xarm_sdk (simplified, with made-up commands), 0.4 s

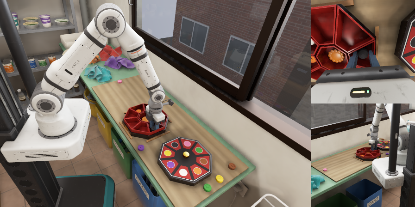R 510 56 862, 0 0 -100, 45 -89 0, 34. Base. Camera 397 -691 1601, 12 79 -61, 99 -10 6
arm.set_servo_cartesian([510.4, 56.3, 862.0, -180.0, 0.2, 26.9])
arm.set_gripper_position(264)
base.move(0.0, 0.0, 0.0)

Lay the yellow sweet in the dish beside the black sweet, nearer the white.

arm.set_servo_cartesian([510.0, 56.6, 897.4, -180.0, 0.1, 27.0])
